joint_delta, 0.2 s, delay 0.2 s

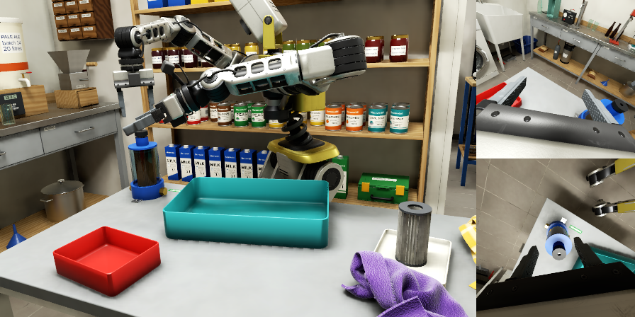R joints 124 -4 -128 56 -39 83 142, 517 6 247, -1 0 -100, -99 13 1, 70. L joints 124 68 -128 110 59 -18 -136, 573 255 255, 84 -39 -39, -42 -91 0, 110. Torso joints 369. Base. Camera 744 1163 421, -41 -87 -28, -90 44 -5

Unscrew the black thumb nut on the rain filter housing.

R500502500501500500499500 L502494494494511508491500 B505500510
